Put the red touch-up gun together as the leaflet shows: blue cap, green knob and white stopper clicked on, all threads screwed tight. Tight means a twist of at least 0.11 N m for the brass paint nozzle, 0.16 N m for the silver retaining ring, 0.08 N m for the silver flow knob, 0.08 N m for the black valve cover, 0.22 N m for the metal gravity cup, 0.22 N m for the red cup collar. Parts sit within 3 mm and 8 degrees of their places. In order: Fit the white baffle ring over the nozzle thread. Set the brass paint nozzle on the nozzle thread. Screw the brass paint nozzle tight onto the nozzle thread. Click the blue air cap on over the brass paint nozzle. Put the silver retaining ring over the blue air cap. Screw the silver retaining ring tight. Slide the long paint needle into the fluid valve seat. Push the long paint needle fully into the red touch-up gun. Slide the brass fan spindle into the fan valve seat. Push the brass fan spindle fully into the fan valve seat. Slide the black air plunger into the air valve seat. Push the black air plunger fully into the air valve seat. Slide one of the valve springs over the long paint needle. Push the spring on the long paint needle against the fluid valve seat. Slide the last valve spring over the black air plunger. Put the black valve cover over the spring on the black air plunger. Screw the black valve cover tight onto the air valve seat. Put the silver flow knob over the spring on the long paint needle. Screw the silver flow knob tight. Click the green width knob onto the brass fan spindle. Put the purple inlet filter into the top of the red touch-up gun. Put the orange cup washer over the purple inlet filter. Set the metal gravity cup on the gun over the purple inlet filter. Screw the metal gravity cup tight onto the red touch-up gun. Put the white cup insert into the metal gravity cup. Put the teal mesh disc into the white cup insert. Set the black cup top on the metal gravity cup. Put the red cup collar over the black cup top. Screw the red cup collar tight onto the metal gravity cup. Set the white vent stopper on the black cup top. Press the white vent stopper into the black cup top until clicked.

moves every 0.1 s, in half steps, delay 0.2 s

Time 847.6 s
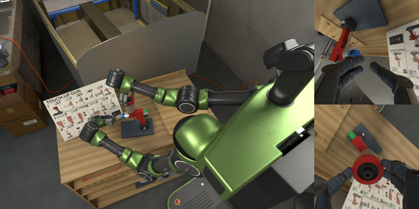C552 R460713427500600500456500410052t500466645i512535647m488536647e536673393 L431744418554554565416525549011t500515646i512487646m488487647e491728335

hold
hold
hold
R506498499500500500500
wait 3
R504498500501498502500t500507499i500493499m500492499
R503496503501490502500t500502500i500498500m500498500
R501496502501456502500t500499500i500501500m500501500
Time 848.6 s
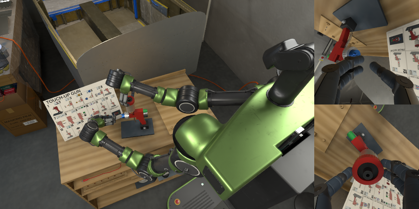C552 R460713427500600500455500411052t500466645i512535647m488536647e536673393 L431744418554554565416525549011t500515646i512487646m488487647e492728335

R501498502500420500500t500498500i500502500m500502500
R502498499502390499500t500496500i500503500m500503500
R504498498502380499500t500495500i500504500m500504500
R505498498503376501500t500494500i500504500
R505498498501374502500i500502500m500501500
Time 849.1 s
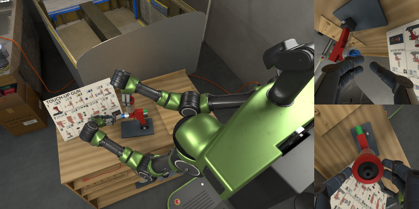C552 R459713427500600500507500400060t500462645i512539647m488540647e541685392 L431744418554554565416525549011t500515646i512487646m488487647e491728335

R505498498501374502500
R504498498501382502500
R502498499503416501500
R503498501501454502500
hold
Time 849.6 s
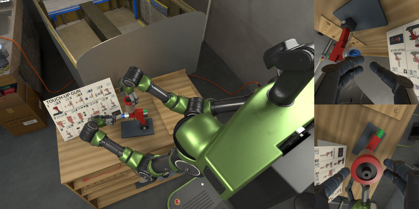C552 R459713427499600500580501440066t500458645i512541647m488541647e548696395 L431744418554554565416525549011t500515646i512487646m488487647e491728335

hold
R504498498500500500500
hold
Rt500505501i500495500m500495500
R504498500500502500500
R504498500500504500500t500505500
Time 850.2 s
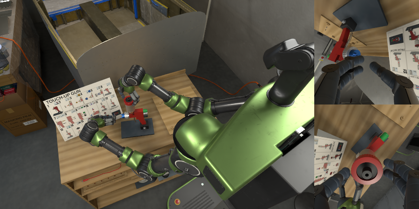C552 R459713427499600500584501446064t500459645i512540647m488540647e549697396 L431744418554554565416525549011t500515646i512487646m488487647e491728335

Rt500501500i500499500m500499500
R504498498500520500500t500504499i500497499m500497499
R504498498500546500500t500508499i500494499m500493499
R504498498500574500500t500512498i500491499m500490499
R504498500500590500500m500491499
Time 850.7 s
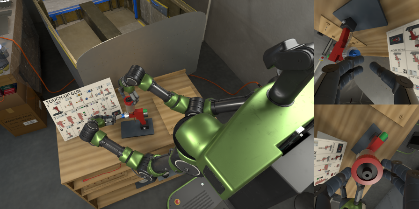C552 R459713427500600500578500437054t500464645i512535646m488536647e548696395 L431744418554554565416525549011t500515646i512487646m488487647e491728335

R504496500500598500500t500512498i500492499m500489498
R504496500500600500500
R504496500500600500500
R503496501501600502500
R503496503501600502500
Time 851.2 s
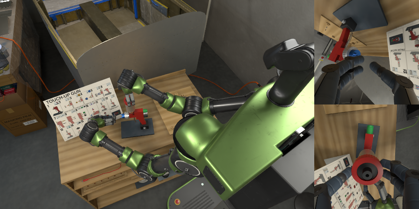C552 R460713427500600499521499402052t500465645i512534647m488535647e543688392 L431744418554554565416525549011t500515646i512487646m488487647e491728335

R503496503500600500500
R505496502502584499500
R503496503502552499500
hold
hold
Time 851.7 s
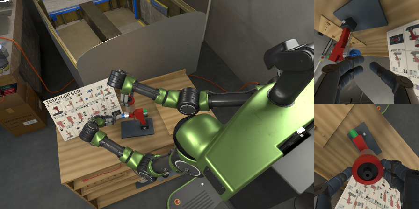C552 R460713427500600500459500409052t500466645i512535647m488536647e536674393 L431744418554554565416525549011t500515646i512487646m488487647e491728335

hold
hold
R504498500500500500500
hold
hold
R504498500
R506498499500500500500
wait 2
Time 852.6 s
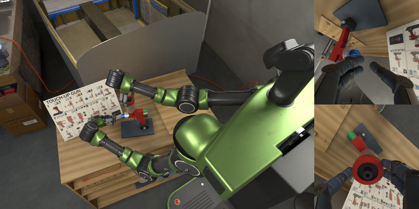C552 R460713427500600501455501411052t500466645i512535647m488536647e536673393 L431744418554554565416525549011t500515646i512487646m488487647e491728335

R504498500
R506498499
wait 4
R504496500t500505499i500495499m500493499
R503496503501490502500t500501500i500499500m500499500
R502496504499458503500t500499500i500501500m500501500
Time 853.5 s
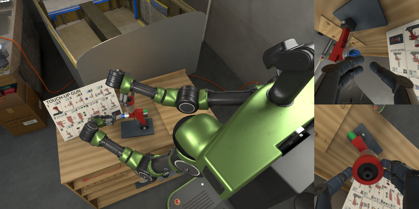C552 R460713427500600500456501410052t500466645i512535647m488536647e536673393 L431744418554554565416525549011t500515646i512487646m488487647e492728335

R503498501499420503500t500497500i500503500m500503500
R503498501500392500500t500496500i500503500m500503500
R504498498502380499500t500494500i500504500m500505500
R504498498503376501500t500495500m500502500
R505498498503374501500i500502500
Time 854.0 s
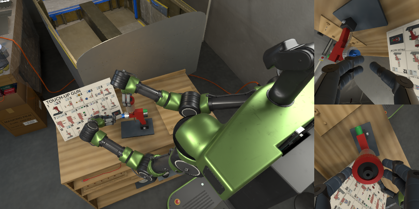C552 R459713427500600499507499400061t500462645i512539647m488540647e541685392 L431744418554554565416525549011t500515646i512487646m488487647e492728335

R505498498501374502500
R505498498501382502500
R504498498501414502500
hold
hold
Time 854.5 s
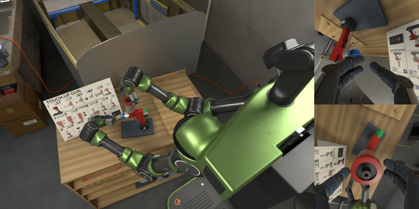C552 R460713427500600500580500440065t500458645i512541647m488541647e548696395 L431744418554554565416525549011t500515646i512487646m488487647e491728335

hold
hold
hold
Rt500505500i500495500m500495500
R504498500500502500500
R504498500500504500500t500505500i500495500m500495500
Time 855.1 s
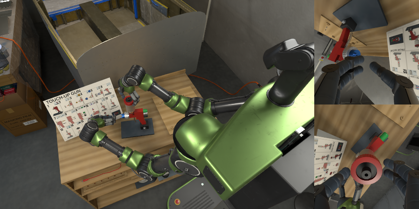C552 R460713427499600500584501445065t500458645i512541647m488541647e549697396 L431744418554554565416525549011t500515646i512487646m488487647e491728335

R504498500500508500500t500500501i500495500m500495500
R504498498500532500500t500503500i500498500m500498500
R504498500500560500500t500507499i500496499m500496499
R502498499500584500500t500512498i500494499m500494499
R503498501500596500500i500494499m500493499
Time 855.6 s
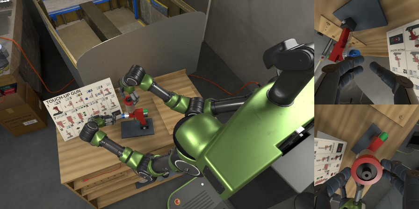C552 R460713427499600500578500437056t500462646i512535647m488535647e548696395 L431744418554554565416525549011t500515646i512487646m488487647e491728335

R503496501500600500500t500512498i500491499m500490499
R504496500500600500500m500489498
R503496501500600500500
R503496501500600500500
R503496503502600499500
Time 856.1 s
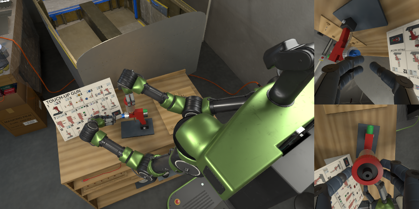C552 R460713427500600499521499402052t500465645i512534647m488536647e542687392 L431744418554554565416525549011t500515646i512487646m488487647e491728335

R503496503503596501500
R503496503503570501500
hold
hold
hold
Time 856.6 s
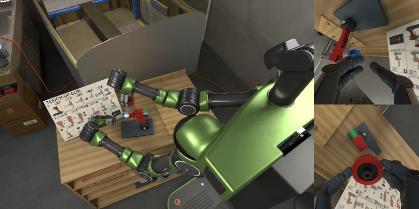C552 R460713427500600501458500409052t500466645i512534647m488536647e536673393 L431744418554554565416525549011t500515646i512487646m488487647e491728335

hold
hold
R504498500500500500500
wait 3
R504498500
hold
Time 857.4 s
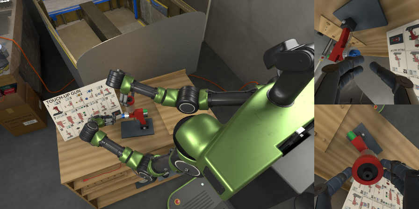C552 R460713427500600500455500410052t500466645i512534647m488536647e536673393 L431744418554554565416525549011t500515646i512487646m488487647e491728335

hold
R504498500
Rt500508499i500492499m500491499
R503498503t500503500i500497500m500496500
R502496505500492500500t500499500i500501500m500501500
R502496505500462500500t500498500i500502500m500502500
R502498504500424500500t500497500i500503500m500503500
R503498501500392500500t500496500i500503500m500504500
R504498498500378500500t500495500i500503500m500504500
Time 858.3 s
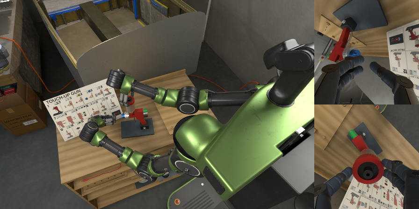C552 R459713427500600500471500404057t500464645i512538647m488538647e537677393 L431744418554554565416525549011t500515646i512487646m488487647e491728335

R505498498501374502500m500502500
R505498498501374502500t500497500
R505498498501376502500
R504498498501380502500
R502498499501412502500
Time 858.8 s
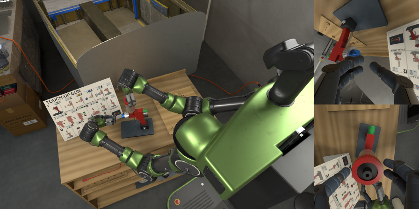C552 R460713427500600500556500417065t500458645i512541647m488541647e546694393 L431744418554554565416525549011t500515646i512487646m488487647e491728335

R503498501501450502500
hold
hold
hold
R504498498500502500500t500503500i500497500m500497500
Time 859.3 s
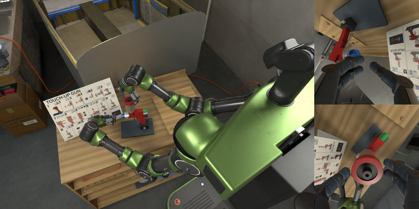C552 R459713427499600500584501446066t500458645i512541647m488541647e549697396 L431744418554554565416525549011t500515646i512487646m488487647e491728335

Rt500505500i500495500m500495500
R504498500500504500500t500505500
R504498500500508500500t500505500i500495500m500495500
R504498500500532500500t500501500i500499500m500499500
R504498498500560500500t500505499i500496499m500497499
R504498498500584500500t500509499i500494499m500494499
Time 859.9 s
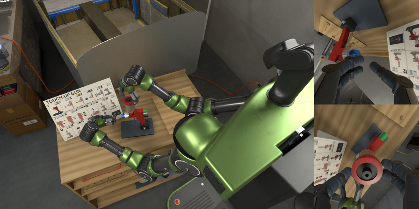C552 R459713427499600500582500443056t500463646i512536647m488536647e548696395 L431744418554554565416525549011t500515646i512487646m488487647e491728335

R504498498500596500500t500511498i500492499m500491499
R503496501500600500500i500493499m500492499
R503498501500600500500t500511498i500491499m500490499
R503496501500600500500
R503496501502602499500
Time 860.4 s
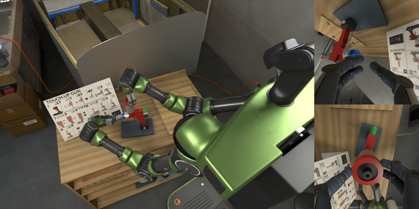C552 R460713427500600499535499406052t500465645i512535647m488536647e543690393 L431744418554554565416525549011t500515646i512487646m488487647e491728335

R503496501502602499500m500489498
R503496503502598499500
R505496502503570501500
hold
R506498504501516502500
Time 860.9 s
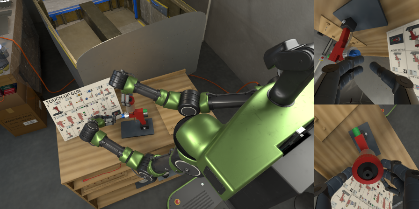C552 R460713427500600500466500406052t500466645i512535647m488535646e536674393 L431744418554554565416525549011t500515646i512487646m488487647e491728335

hold
hold
hold
R504498500500500500500
hold
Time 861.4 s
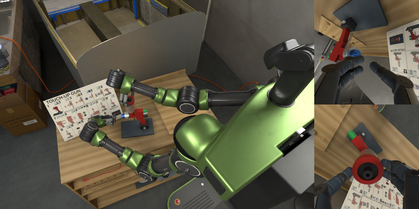C552 R460713427499600500457500410052t500466645i512535647m488536646e536673393 L431744418554554565416525549011t500515646i512487646m488487647e491728335

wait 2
Ri500490498
Rt500505499i500495499m500495499
Rt500499500i500501500m500501500
Rt500498500i500502500m500502500
Rt500497500i500503500m500503500
Rt500496500i500503500m500503500
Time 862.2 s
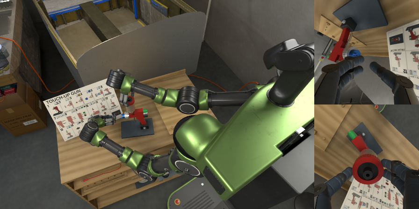C552 R460713427500600501457500410055t500465645i512536647m488537646e536674393 L431744418554554565416525549011t500515646i512487646m488487647e491728335

Rt500495500i500503500m500504500
Ri500503500m500502500
Ri500501500
Rm500499500
hold
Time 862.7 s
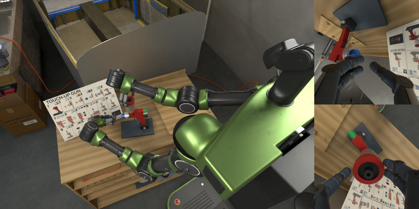C552 R460713427500600500457500410064t500459645i512541647m488541646e536673393 L431744418554554565416525549011t500515646i512487646m488487647e491728335

R504494500
R503488501500502500500t500499501
R503478503
R504472500
R506468499
R505466498
R505472498
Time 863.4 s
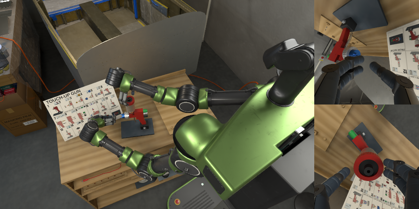C552 R460710428500600500456500410065t500458646i512541647m488541646e535671393 L431744418554554565416525549011t500515646i512487646m488487647e491728335

hold
R504492500
hold
R504498500
hold
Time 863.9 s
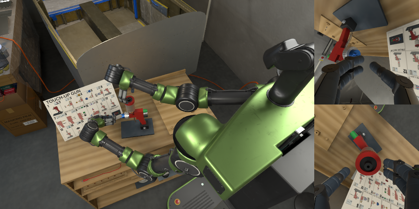C552 R460706428500600500456500410065t500458646i512541647m488541646e535670393 L431744418554554565416525549011t500515646i512487646m488487647e491728335

R506494499t500505500i500495500m500495500
R510476507t500512500i500488500m500488500
R515464519497498499500i500488500m500488500
R528474549495496498500t500513500i500488500m500488500
R543502577491494495500t500513500i500487500m500488500
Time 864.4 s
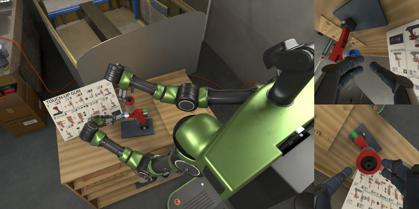C552 R460703429500600500456500410048t500467646i512532647m488532647e535669394 L431744418554554565416525549011t500515646i512487646m488487647e491728335

R558532601491492495500t500509500i500491500m500492500
R569554611491492495500t500505498i500496499m500496499
R577566614491490495500t500504500i500496500m500497500
R584570609489490496500t500504499i500497499m500498500
R588572603490488498500t500507498i500494499m500495499
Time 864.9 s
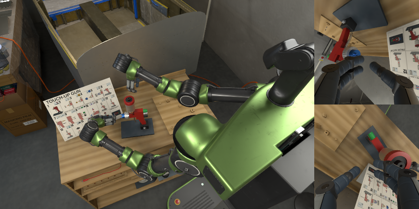C552 R471709448503600494461496408024t500479645i512521647m488521646e541676405 L431744418554554565416525549011t500515646i512487646m488487647e492728335

R592574599493490499500t500501500i500499500m500499500
R599576594493488499500t500504499i500497499m500497499
R604576590493488499500t500497501i500501500m500501500
R607576583494488501500m500499501
R611576577494488501500t500497501i500501501
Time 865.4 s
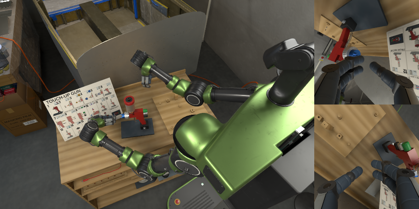C552 R490725469506599488469490406016t500484644i512517646m488518646e553690416 L431744418554554565416525549011t500515646i512487646m488487647e491728335

R617576570496488502500
R621574564496488502500
R626574556499488503500
R629570549500486504500
R633570539502486504500
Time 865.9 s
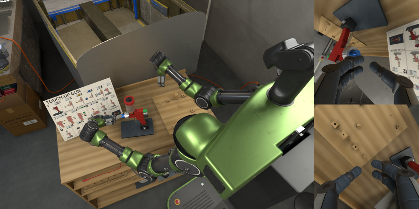C552 R513741484506599485477486404019t500481645i512518647m488518647e570705421 L431744418554554565416525549011t500515646i512487646m488487647e491728335

R637566533504486505500
R641562520504484505500
R645558510507484506500
R647552496510482507500
R646548483514482507500
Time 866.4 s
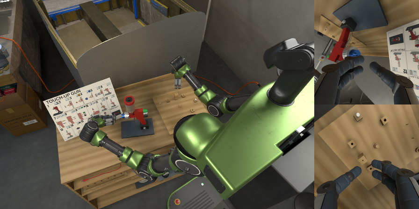C552 R541755491504599487488488401019t500481645i512518647m488518647e590721416 L431744418554554565416525549011t500515646i512487646m488487647e491728335

R637544467518482505500
R618546460518482505500
R579558465513488505500
R541570479508492503500
R514568492
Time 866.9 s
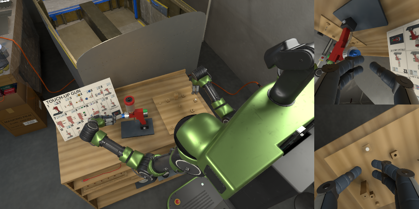C552 R568765485500600498501498400019t500481645i512518647m488518647e610734397 L431744418554554565416525549011t500515646i512487646m488487647e491728335

R504556498
R502532499
R502514499
hold
hold
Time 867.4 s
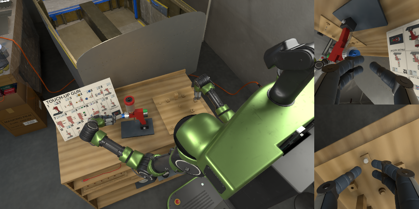C552 R569776485500600500503500400019t500481645i512518647m488518647e612735393 L431744418554554565416525549011t500515646i512487646m488487647e491728335

hold
hold
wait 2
R499498498
hold
hold
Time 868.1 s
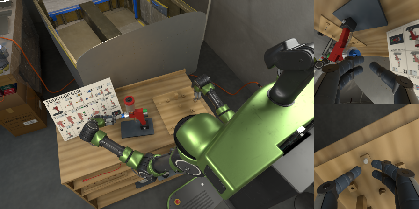C552 R569776485500600500503500400019t500481645i512518647m488518647e612735393 L431744418554554565416525549011t500515646i512487646m488487647e491728335

hold
R502502499
R503510501
R503520501
R503528501
R502532499
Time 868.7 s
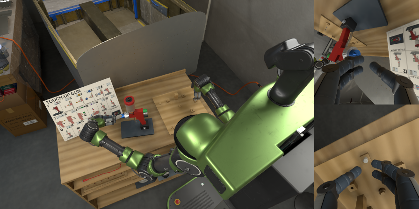C552 R569776485500600500503500400019t500481645i512518647m488518647e612735393 L431744418554554565416525549011t500515646i512487646m488487647e491728335

R502530499
R502526499
R502520499
R502514499
hold
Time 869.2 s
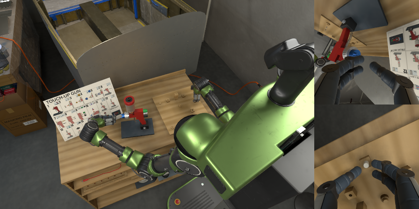C552 R569783485500600500502500400019t500481645i512518647m488518647e613735393 L431744418554554565416525549011t500515646i512487646m488487647e491728335

hold
hold
Rt500504500i500496500m500495500
Rt500505500i500495500m500494500
Rt500505500i500495500m500494500
R502500499500502500500t500505500i500495500m500494500
